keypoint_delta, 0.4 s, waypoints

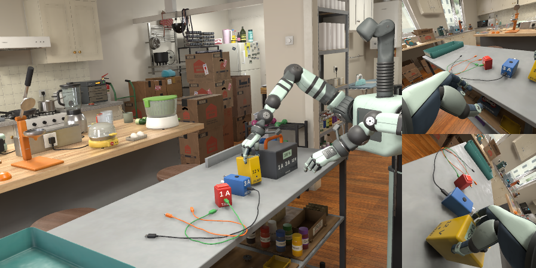R 185 461 1625, -3 100 5, -83 1 -56, 37, tips 11 3 105, 13 69 105, 5 38 53, -9 36 47. L 368 426 1336, -29 76 57, 89 1 45, 22, tips 13 -16 104, 13 -63 105, 6 -37 62, -8 -34 55. Base. Camera 573, -1 20 98, 100 7 0

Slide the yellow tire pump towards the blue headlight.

R516508484488500492514500510t503538494i505459484m500500500r500499501 L501500500499500500499500499t500499501i500499500m500500500r500500500 B500500500
